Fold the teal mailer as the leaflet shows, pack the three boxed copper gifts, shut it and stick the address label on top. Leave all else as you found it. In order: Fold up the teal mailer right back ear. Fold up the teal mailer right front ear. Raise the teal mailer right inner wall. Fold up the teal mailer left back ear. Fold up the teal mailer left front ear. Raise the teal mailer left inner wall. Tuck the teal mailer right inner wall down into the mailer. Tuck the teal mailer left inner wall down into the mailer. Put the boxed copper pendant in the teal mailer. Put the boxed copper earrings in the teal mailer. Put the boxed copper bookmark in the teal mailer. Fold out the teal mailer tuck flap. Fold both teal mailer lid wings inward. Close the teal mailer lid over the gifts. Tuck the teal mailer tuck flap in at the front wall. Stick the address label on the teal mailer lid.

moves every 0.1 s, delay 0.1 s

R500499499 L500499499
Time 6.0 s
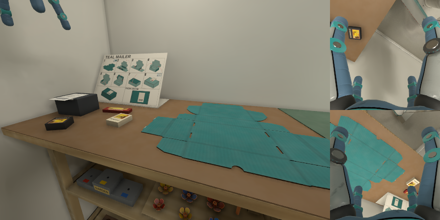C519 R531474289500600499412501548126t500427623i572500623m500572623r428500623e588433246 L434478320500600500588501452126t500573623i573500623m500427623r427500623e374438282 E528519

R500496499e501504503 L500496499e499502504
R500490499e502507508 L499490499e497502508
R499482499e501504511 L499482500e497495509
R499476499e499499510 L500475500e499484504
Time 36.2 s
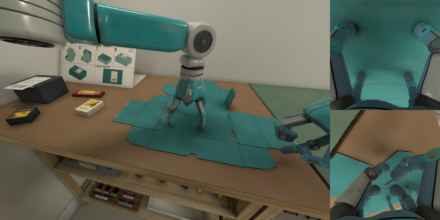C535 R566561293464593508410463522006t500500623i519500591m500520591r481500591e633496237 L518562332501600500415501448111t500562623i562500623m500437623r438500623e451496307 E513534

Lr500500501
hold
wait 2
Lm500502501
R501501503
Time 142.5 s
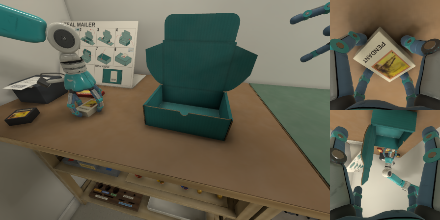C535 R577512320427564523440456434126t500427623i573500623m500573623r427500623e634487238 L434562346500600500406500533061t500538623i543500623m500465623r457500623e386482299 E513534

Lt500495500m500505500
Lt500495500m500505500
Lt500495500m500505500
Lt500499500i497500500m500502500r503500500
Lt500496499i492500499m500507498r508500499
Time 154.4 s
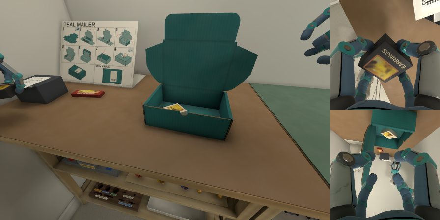C535 R577512320427564523440456434044t500471623i528500623m500528623r472500623e635486238 L388540332500600500473500596051t500532623i531500623m500467623r467500623e361461272 E513534

L571498499500497500500e517508530
L569498499500497500500
L568498498500497500500
L568498498500497500500
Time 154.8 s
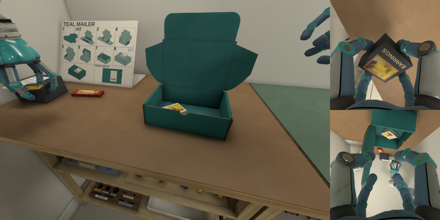C535 R577512320427564523440456434044t500471623i528500623m500528623r472500623e635485238 L418540332500600500469500595051t500532623i531500623m500467623r467500623e370465286 E513534

L569498499501497500500
L569498499501497500500
L567497499500497500500e546510534
L567497498500497500500e552508532
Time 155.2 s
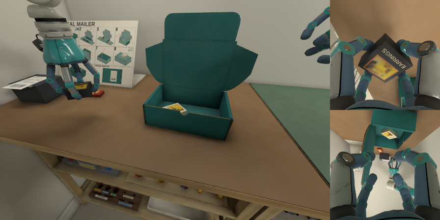C535 R577513320427564523440456434044t500471623i528500623m500528623r472500623e635486238 L453540331500600500464500593051t500532623i531500623m500467623r467500623e388472302 E513534

L568498498500497500500e556510528
L568499498500497500500e558510523
L568497499501497499500e561506518
L567498498501497499500
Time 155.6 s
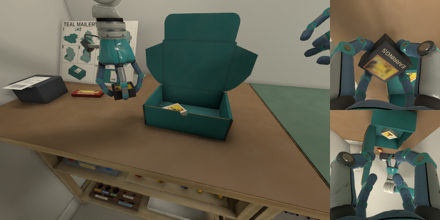C535 R577512320427564523440456434044t500471623i528500623m500528623r472500623e635486238 L479539331500600500460500592051t500532623i531500623m500467623r467500623e414475312 E513534

L569498498501497500500
L569498498500497500500
L568498498500497499500
L564502498501497499500
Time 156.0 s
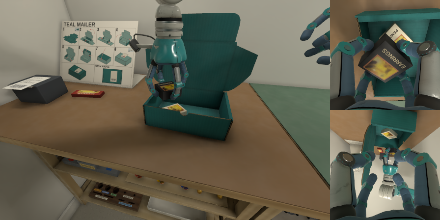C535 R577512320427564523440456434044t500471623i528500623m500528623r472500623e634486238 L509539330500600499456500590051t500532623i531500623m500467623r467500623e443478312 E513534

L551516498501498500500
L533530498
L516539499500499499500e522521487
L504539500e512519492
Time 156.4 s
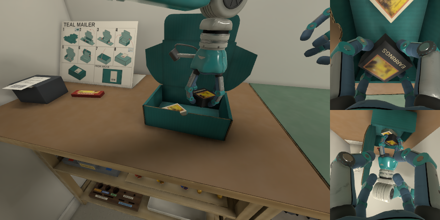C535 R577512320427564523440456434044t500471623i528500623m500528623r472500623e634486238 L529551330500600499453500588051t500532623i531500623m500467623r467500623e463485305 E513534

L500530500
L500518499
L499508499
L499501499501500500500
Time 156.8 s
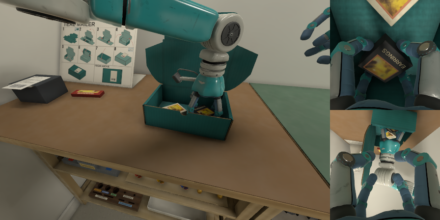C535 R577512320427564523440456434044t500471623i528500623m500528623r472500623e635486238 L529561330500600499453501588051t500532623i531500623m500467623r467500623e464489303 E513534

hold
hold
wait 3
L500498500
hold
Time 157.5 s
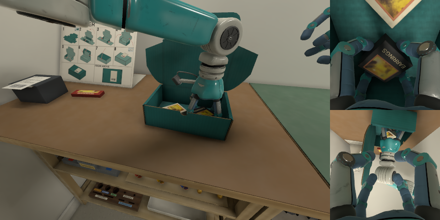C535 R577512320427564523440456434044t500471623i528500623m500528623r472500623e635486238 L529561330500600500453500588051t500532623i531500623m500467623r467500623e464489303 E513534

hold
Lm501514495
Lm501514495
Lt500495499i494500499m501507499r507500499
Lt500499500i499500500m500500501r501500500
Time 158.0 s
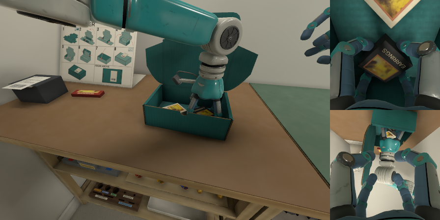C535 R577512320427564523440456434044t500471623i528500623m500528623r472500623e635486238 L529561330500600500453500588051t500532623i531500623m500468623r467500623e464489303 E513534

Lt500501500i501500500m500498500r499500500
Lt500503500i503500500m500498500r497500500
Lt500504500i504500500m500497500r496500500
Lt500507500i507500500m500494500r493500500
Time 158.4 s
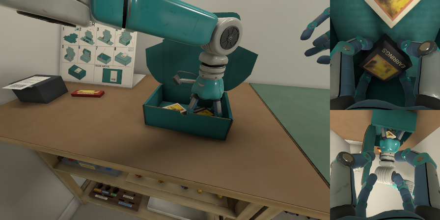C535 R577512320427564523440456434044t500471623i528500623m500528623r472500623e635486238 L529561330500600500453500588057t500535623i534500623m500465623r464500623e464489303 E513534

Lr496500500
hold
hold
hold
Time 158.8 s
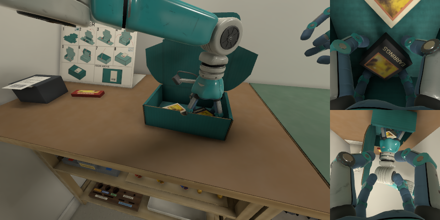C535 R577512320427564523440456434044t500471623i528500623m500528623r472500623e635486238 L529561330500600500453500588067t500541623i540500623m500460623r460500623e464489303 E513534

L499495499i501500500
L499488499
L500476500
L500463500
L497457499
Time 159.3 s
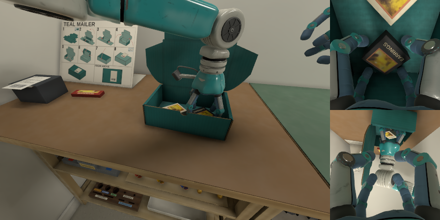C535 R577512320427564523440456434044t500471623i528500623m500528623r472500623e635486238 L529553330500600500453500588068t500541623i540500623m500460623r460500623e462484305 E513534

L494458500
L479469505
L454485511500499500500e454489516
L437496514500498500500
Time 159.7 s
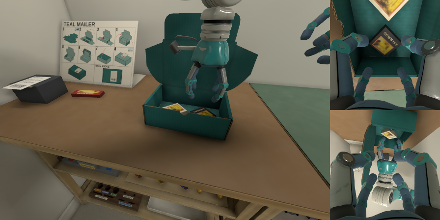C535 R577512320427564523440456434044t500471623i528500623m500528623r472500623e634486238 L519539333500600501452500588068t500541623i540500623m500460623r460500623e450477311 E513534

L433499515500497500500
L434499515501497500500
L434498515501498501500
L433498515500498501500e444494494
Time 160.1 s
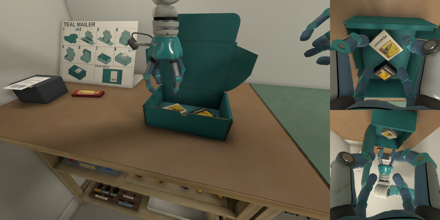C535 R577513320427564523440456434044t500471623i528500623m500528623r472500623e634486238 L490539340500600502449498586068t500541623i540500623m500460623r460500623e423476313 E513534

L434499515500498500500e446492490
L435499517501497500500
L436499521501497500500
L438499526501497500500
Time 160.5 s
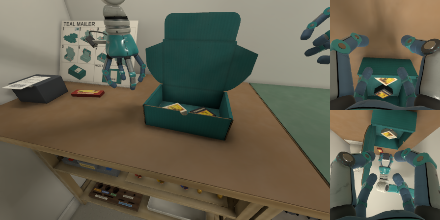C535 R577512320427564523440456434044t500471623i528500623m500528623r472500623e635485238 L464538347500600503446498584068t500541623i540500623m500460623r460500623e401473308 E513534

L440499530501496500500
L442499534502495500500
L443500535502495500500
L443500535502495500500e494500497
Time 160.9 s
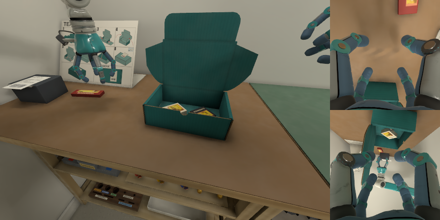C535 R577512320427564523440456434044t500471623i528500623m500528623r472500623e635486238 L438538361500600505441496580068t500541623i540500623m500460623r460500623e392474303 E513534

L443499536502495501500
L457498527502496501500
L479499512
hold
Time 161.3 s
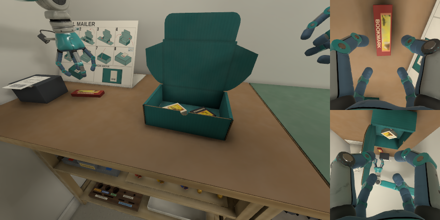C535 R577512320427564523440456434044t500471623i528500623m500528623r472500623e635485238 L417539375499600507436494576068t500541623i540500623m500460623r460500623e392474304 E513534

hold
hold
hold
L506519496t500504500i504500500m500496500r496500500
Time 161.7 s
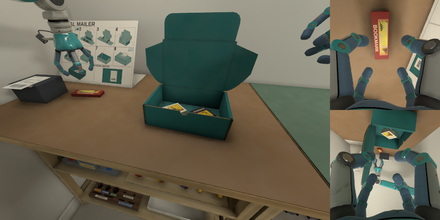C535 R577512320427564523440456434044t500471623i528500623m500528623r472500623e635486238 L417539375499600507436494576068t500541623i540500623m500460623r460500623e392474304 E513534

L510538494500500499500t500510500i511500500m500490500r489500500
L507543495i510500500m500490500
L502535498
L500526498
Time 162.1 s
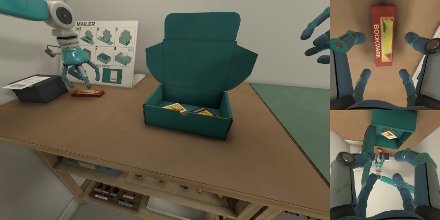C535 R577512320427564523440456434044t500471623i528500623m500528623r472500623e635486238 L420554373500600507436495576085t500549623i549500623m500451623r451500623e395483304 E513534

L500519499e507508502
L500511499
L500504500
L500501499
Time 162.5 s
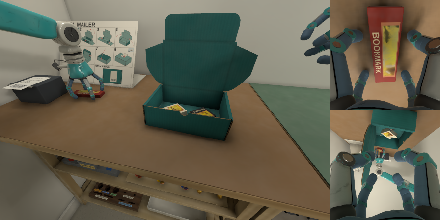C535 R577512320427564523440456434044t500471623i528500623m500528623r472500623e635486238 L420562373500600507436494576088t500550623i550500623m500449623r449500623e397486305 E513534

L500501499
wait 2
Lt500494500i495500500m500505500r505500500
hold
Li495500500m500506500r505500500
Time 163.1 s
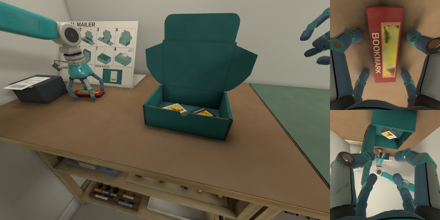C535 R577512320427564523440456434044t500471623i528500623m500528623r472500623e635486238 L420562373500600507436495576085t500548623i549500623m500450623r451500623e397486305 E513534

Lt500496500i495500500r505500500
Lt500496500i495500500m500506501r505500500
Lt500496500i495500500r505500500
Lt500495500i495500500m500506501r505500500
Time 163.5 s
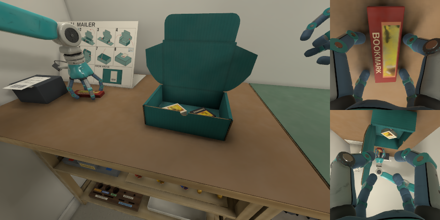C535 R577512320427564523440456434044t500471623i528500623m500528623r472500623e634486238 L420562373500600507436495576077t500542623i544500623m500452623r457500623e397486305 E513534

Lt500495500i495500500r505500500
Lt500495500i495500500m500505500r505500500
L499501500t500495500i495500500m500505500r505500500
Lt500495500i495500500m500501500r505500500
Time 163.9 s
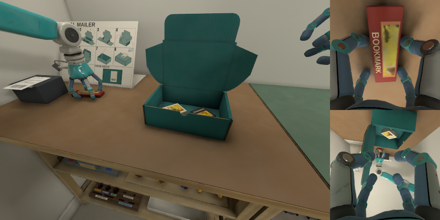C535 R577512320427564523440456434044t500471623i528500623m500528623r472500623e634486238 L420562373500600507436495577070t500537623i539500623m500453623r462500623e397486305 E513534

Lt500494500i495500500r505500500
Lt500500499i501500500r505500500
Li501500500r505500500
Lt500498500i499500500r501500500
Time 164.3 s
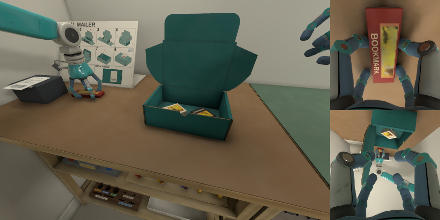C535 R577512320427564523440456434044t500471623i528500623m500528623r472500623e635486238 L420562373500600507436495576068t500534623i538500623m500453623r467500623e397486305 E513534

Lt500493499i492500499m500506500r504500499
Lt500490498i487500497m500513499r509500497
Lt500489497i484500496m500517498r513500496
L499497499i484500496m500514499
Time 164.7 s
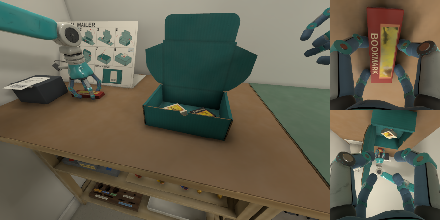C535 R577512320427564523440456434044t500471623i528500623m500528623r472500623e635486238 L420562373500600507436495576061t500531623i537500623m500457622r471500622e397486305 E513534

L499492499i485500497m500511499r509500497
L500481500m500509499
L500468500
L499458499
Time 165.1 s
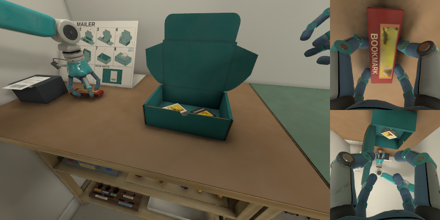C535 R577512320427564523440456434044t500471623i528500623m500528623r472500623e635486238 L420555373500600507436494576060t500531623i537500623m500458623r472500622e394482304 E513534

L499452499
L500461499
L500480499
L500494499
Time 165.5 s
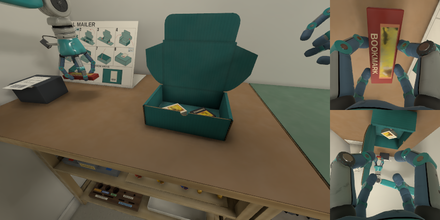C535 R577512320427564523440456434044t500471623i528500623m500528623r472500623e635486238 L419540373500600508436494576060t500531623i537500623m500458623r472500622e392475304 E513534

Li485501497m501509499r508501498
Li485501497m501509499r508501498
Li485501496m502509499r508501497
Li485501496m502510499r509501497
L500499499i485501496m502509499r509501497
Li486501497m502510499r508501498
L501499499i486501497m502510499r508502498
Li486501497m502510499r508502498
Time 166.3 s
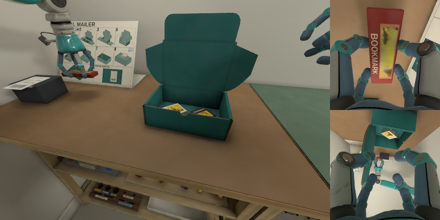C535 R577512320427564523440456434044t500471623i528500623m500528623r472500623e635486238 L420540373500600507436494576060t500531623i537500623m500458623r471500622e392475304 E513534

Li485502496m502509499r509502497
L503498496i485502496m502509499r508502497
L524497481500502500500i485502496m502509499r508502497
L546495466500505500500i486502496m502509499r508502498e496492499
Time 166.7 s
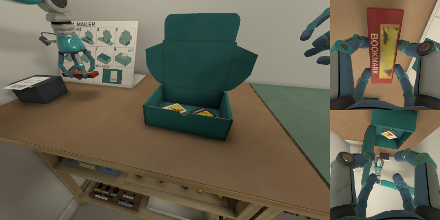C535 R577512320427564523440456434044t500471623i528500623m500528623r472500623e635486238 L422540372500600507436494577060t500531623i537500623m500458623r471500622e391475303 E513534

L556494459500506501500i486502496m502509499r508502498e500491500
L557494458500506501500i486502496m503509499r508502498e507495504
L558495460500506500500i486502497m503509499r508502498e513499507
L558497462500506499500i486502497m503509499r508502498e519501510
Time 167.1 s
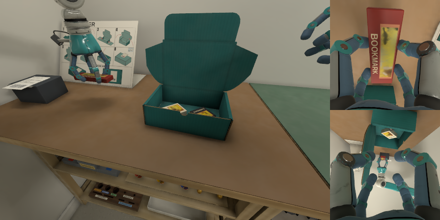C535 R577513320427564523440456434044t500471623i528500623m500528623r472500623e635486238 L446539355500600508443494582060t500531623i537500623m500458623r471500622e393473305 E513534

L562497469500505500500i486502497m503509499r508502498
L566498476500504500500i486502497m503509499r508502498
L568499482i486502497m503509499r508502498
L569500485500502500500i486502497m503509499r508502498
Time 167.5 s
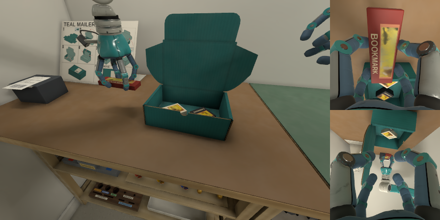C535 R577512320427564523440456434044t500471623i528500623m500528623r472500623e635486238 L478538341501600507449494586060t500531623i537500623m500458623r471500622e411475311 E513534

L569500486500502500500i485502497m503509499r507503498e560504509
L568501485500502499500i485502497m503509499r507503498e561503504
L565505485500502499500i486502497m503508499r507503498
L557512487500502500500i486503496m503508499r507503498
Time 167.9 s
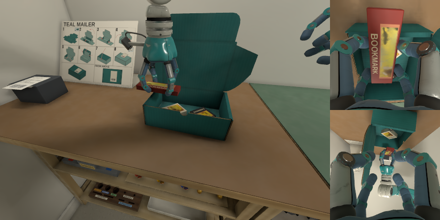C535 R577512320427564523440456434044t500471623i528500623m500528623r472500623e635486238 L505539336501600507451495587060t500531623i537500623m500458623r471500622e438477313 E513534

L535524492i486503496m503508499r507503498
L515535496i486503496m503508499r507503498
L502531499i486503497m503508499r507503498
L500520499i486503497m503508499r507503498
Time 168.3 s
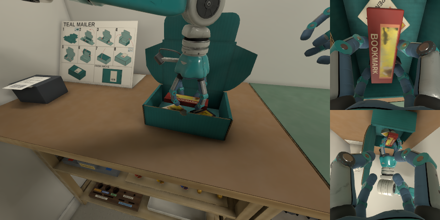C535 R577512320427564523440456434044t500471623i528500623m500528623r472500623e635486238 L518551333501600507452495588060t500531623i537500623m500458623r471500622e449485310 E513534

L500508499i486503497m503508499r507503498
Li486503497m503508499r507503498
Li486503497m503508499r507503498
Li486503497m503508499r507503498
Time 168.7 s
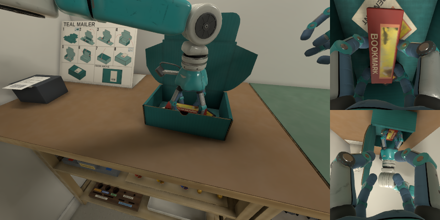C535 R577512320427564523440456434044t500471623i528500623m500528623r472500623e635486238 L518555333501600507452495588060t500531623i537500623m500458623r471500622e449487310 E513534

L500499499i486503496m504508499r506503498
Li486503496m504508499r506503498
Lt500495499i493502499m502504500r503502499
Lt500499500i500500501m500500501r501500500
Lt500502500i502500500m500498500r499500500
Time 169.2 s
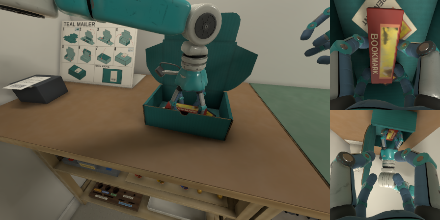C535 R577512320427564523440456434044t500471623i528500623m500528623r472500623e635486238 L518555333501600507452495588061t500532623i538500623m500457623r471500622e449487310 E513534

Lt500503500i502500500m500497500r497500500
Lt500504499i503500499m500496499r496500500
Lt500510500i507500500m500492500r487500501
Lt500511500i509500500m500492500r487500501
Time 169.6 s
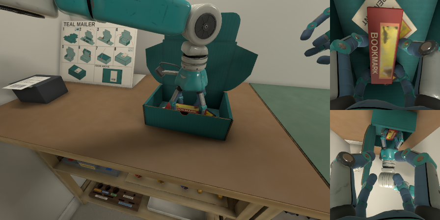C535 R577512320427564523440456434044t500471623i528500623m500528623r472500623e635486238 L518555333501600507452494588075t500540623i543500623m500451623r463500623e449487309 E513534

Lt500508500i505500500m500496500r489500500
Li501500500m500502500
Lm500505500
L500494499m500506500r499500500
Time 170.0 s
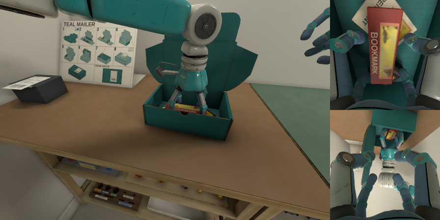C535 R577512320427564523440456434044t500471623i528500623m500528623r472500623e635486238 L518555333501600507452494588081t500545623i546500623m500451623r456500623e449487310 E513534

L500488499i499500500
L499476500
L499463499
L498463500e495477504
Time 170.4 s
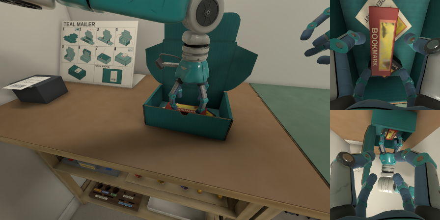C535 R577512320427564523440456434044t500471623i528500623m500528623r472500623e635486238 L518545333501600507452494588077t500545623i545500623m500455623r455500623e448481311 E513534

L494476501
L493488501
hold
hold
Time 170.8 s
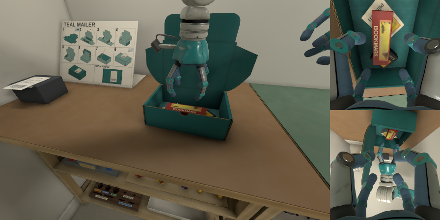C535 R577512320427564523440456434044t500471623i528500623m500528623r472500623e635486238 L516539333501600507453494588077t500545623i545500623m500455623r455500623e446477312 E513534

hold
R494493503 L497499497498493499500t500492500i492500500m500509500r508500500
R488488507500501500500 L494499495496486497500t500488500i488500500m500512500r512500500
R486486509500502500500 L493500495494484496500t500488500i488500500m500512500r512500500
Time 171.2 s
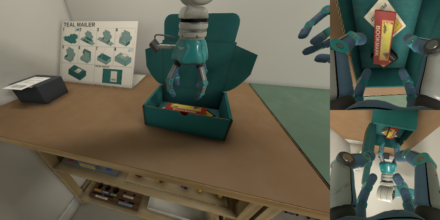C535 R574510322427564524439456434044t500471623i528500623m500528623r472500623e634485240 L514539332503600503441499581061t500537623i538500623m500463623r463500623e444478312 E513534

R487486508500502500500 L494500495494484497500t500488500i488500500m500512500r512500500
R487486508500502500500 L494499494494483497500t500488500i487500500m500512500r512500500
R487486508 L493499494494483497500t500498499i496500499m500503499r503500499
R486485509501501500500 L493500494494484496500t500495498i491500497m500508497r509500497
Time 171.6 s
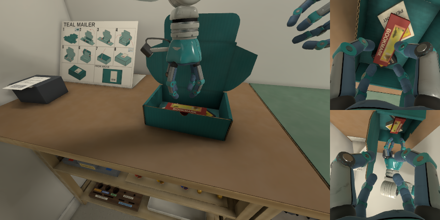C535 R569505326428564526438455436044t500471623i528500623m500528623r472500623e631483245 L512540330508600496425509565040t500526623i527500623m500473623r473500623e439481313 E513534

R487486508501502500500 L493500495494484496500t500498500i498500500m500502500r502500500
R488486508 L494500494494484497500t500496500i494500499m500505499r505500499
R487485508500502500500 L494499495495483497500t500494499i492500498m500508498r508500498
R486486508 L493500494494483497500t500501501i500500501m500499501r499500501
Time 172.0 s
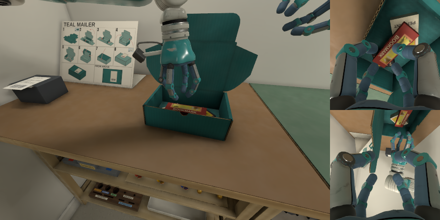C535 R562498331429564528436456437044t500471623i528500623m500528623r472500623e628481250 L509540328516598489410519540029t500522622i520500621m500479621r479500621e433483313 E513534

R486486508500501500500 L493500494494483497500t500498500i497500500m500503500r503500500
R487487508500502500500 L494500494494484497500t500501501i503500502m500498502r498500502e485503499
R487487509501502500500 L493500495494484497500t500498499i497500499m500503499r503500499
R485489509 L493500494494484497500t500501501i502500501m500499501r498500501
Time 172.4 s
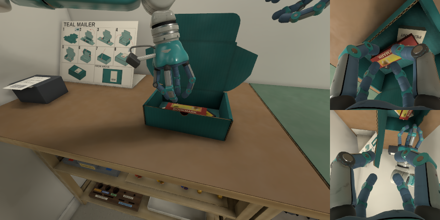C535 R558494335429564530435456439044t500471623i528500623m500528623r472500623e624478255 L507541326522596485405525518030t500522622i521500623m500478622r479500622e426485312 E513534

R484492510500501500500 L493500494495483496500m500499501
R484495510e489494512 L493499495495483496500t500501501r498500501
R483498510 L494500494494484497500
R483500510 L494500494494484497500
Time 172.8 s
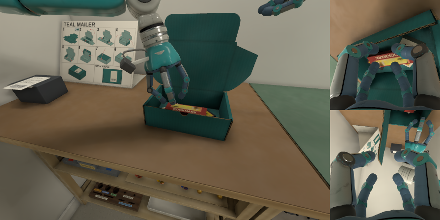C535 R550492340429564530434456439044t500471623i528500623m500528623r472500623e619476261 L504541324531594484405530491032t500523623i522500623m500478623r478500623e419488311 E513534

R484503510 L493500494494483497500
R484504510501501500500 L493499494494483497500
R483505509 L493500494494484496500
R484508508 L494500494494484496500
